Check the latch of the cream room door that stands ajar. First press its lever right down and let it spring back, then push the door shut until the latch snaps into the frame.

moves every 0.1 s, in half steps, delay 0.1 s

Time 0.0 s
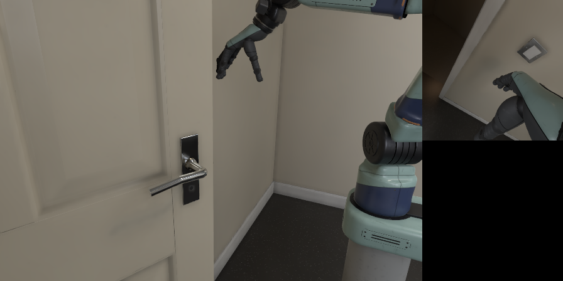C520 R518532465500600500411500546096t515488623i521606624m504606625r487607622l472604602e622493401

hold
Rt507504501i500503499m500501500
Rt537527501i501509496m500509499r500504499
Rt558557487i503525486m500522495r499513495l497504497
Rt551582467i505530479m500539482r497528485l494509493
Rt511588453i505530475m500535479r496531480l490516486
Rt486562464i503516485m501522484l491516485
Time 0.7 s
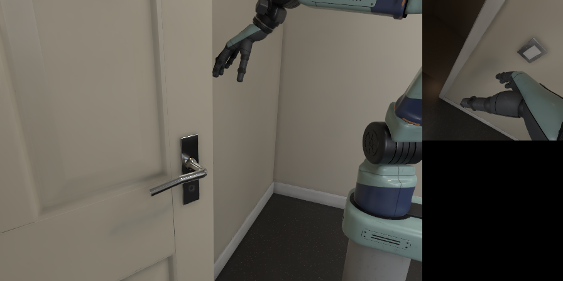C520 R518532465500600500411500546074t574539612i524627613m504630620r486621616l470606601e622493401

Ri501508491m501509491r498511489l493513487
Rt487510496l497505494
Rt492505498l499503496
R504504487i500503496r499501499
R510510465502500502500
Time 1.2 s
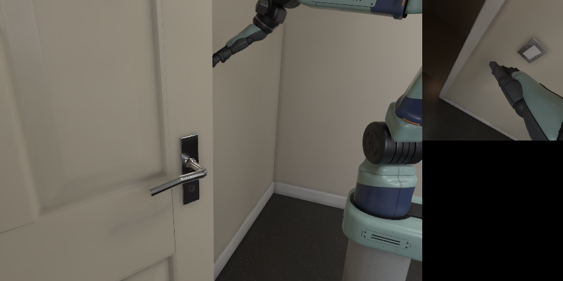C520 R518532465500600500411500546030t559602576i526640601m505653602r483644598l460622586e622493401

R520520430504500503500t498501499
R528528401508500503500t501500499
R535534382507500505500t500500499e563574408
R540536375509500506500e569586409
R543538373507500505500t499500500e574592416
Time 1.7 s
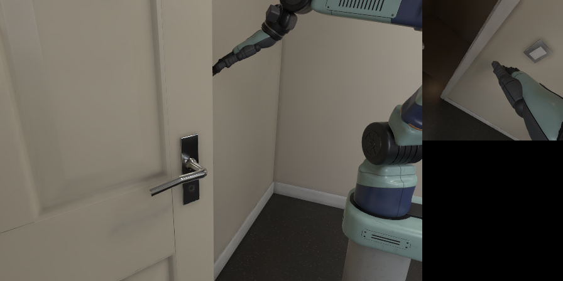C520 R523536451498600503411497546028t556604574i526641600m505653602r482645597l460623585e630500390

R543538373509500506500e574594426
R539540371507500505500e572596436
R537540370509500506500e571598443
R531540371509500506500e563598452
R527540371509500506500e556598457
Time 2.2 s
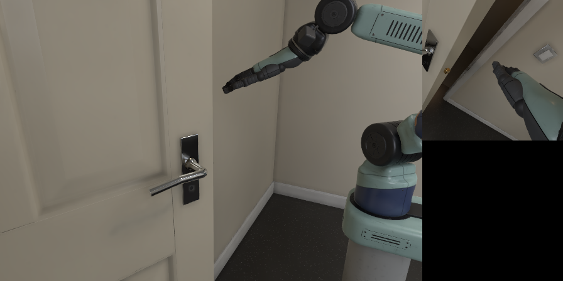C520 R531544424493599510412489546028t555604574i526641600m505653602r482645597l460623585e645521374

R515542371509498506500e543596463
R505544369511498506500
R488546370511500506500e520566477
R476544372511500508500e509542485
R456544379511500508500e494516491
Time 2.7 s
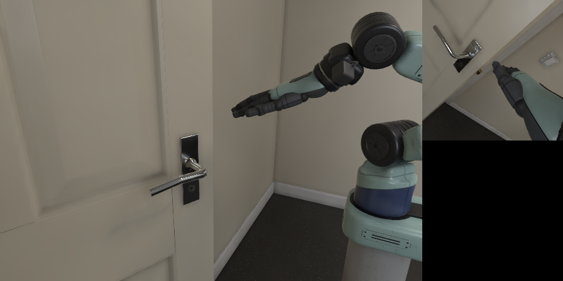C520 R534553397488598518412481544028t555604574i526641600m505653602r482645597l460623585e654541365

R441542386513498508500e473502489
R423542397513500508500e449502481
R408540409512500510500e431502478
R394542424512500510500e413510473
R385542439514498511500e405506477
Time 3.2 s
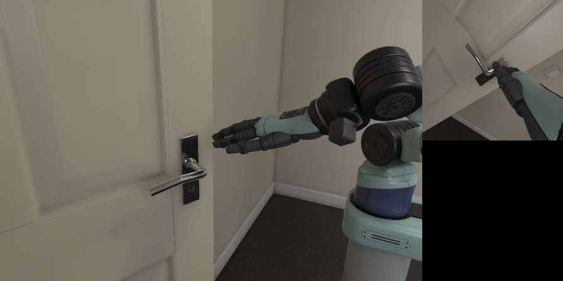C520 R521562374482595527414472542028t555604574i526641600m505653602r482645597l460623585e648543362

R388540458512498510500e404510479
R397538476511498508500e413512485
R418534494507500507500e432504492
R440530506e452496498
R466520510
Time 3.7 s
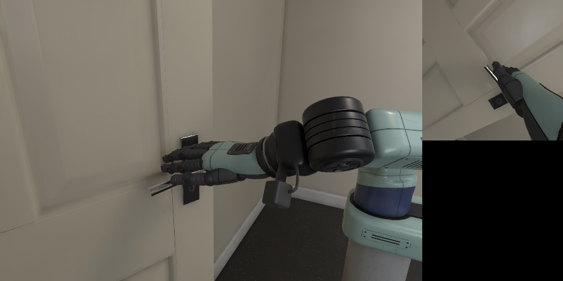C520 R498570366477591535415463539028t555604574i526641600m505653602r482645597l460623585e629545358

R483510507
hold
hold
hold
R500516500
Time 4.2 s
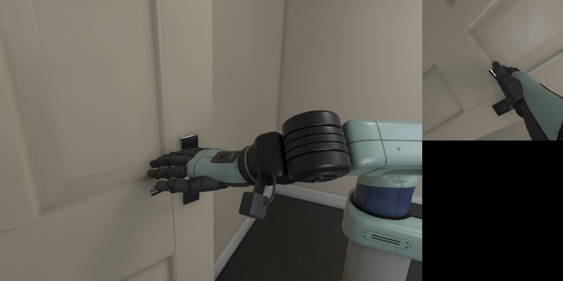C520 R494572367476590536416462539028t555604574i526641600m505653602r482645597l460623585e625544358

R500532500502498498500
R504546503508498491500
R507546505513500484500
R513544508519500473500
R516540513524502466500i502500500
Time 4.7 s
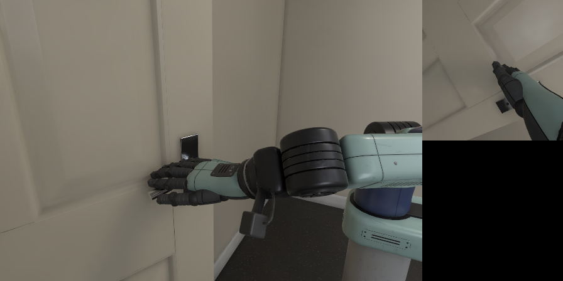C520 R494578367479589540414464536030t555604574i525644596m505653602r482645597l460623585e625546358

R520536516528500458500i502497503
R523534518530502457500i502497503
R525530521528500458500i502496503
R527528521527502460500i502496503
R527526521522502465500i503496503
